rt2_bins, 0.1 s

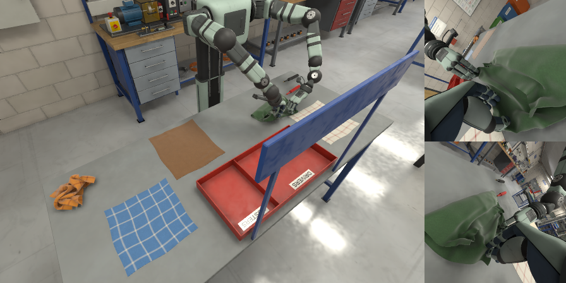R 522 -19 53, 8 0 -100, -17 99 -1, 0, tips 11 34 105, 19 44 106, 2 45 106, -11 38 102. L 521 124 19, 3 -3 -100, 1 100 -3, 32, tips 12 -17 105, 18 -61 106, 3 -62 106, -11 -62 102. Base. Camera 1059 -794 770, -57 39 -72, 58 82 -1

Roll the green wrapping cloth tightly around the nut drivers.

0 128 128 128 128 128 128 255 128 128 128 128 128 128 128 128 128 128 128 128 128 128 126 128 128 128 154 128 128 128 128 128 128 128 128 128 128 128 128 128 128 128
